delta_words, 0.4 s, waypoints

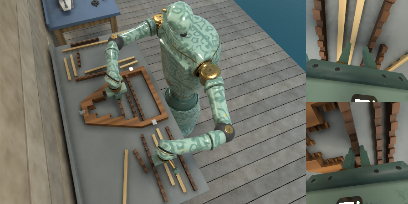R -196 1010 628, -1 100 3, 93 0 37, 15. L 62 1019 259, -1 100 0, -93 -1 -36, 32. Base. Camera 1080, 1 86 52, 100 -1 0

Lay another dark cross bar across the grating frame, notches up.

R right 0 tipaway 0 close 15 L right 0 B531483499
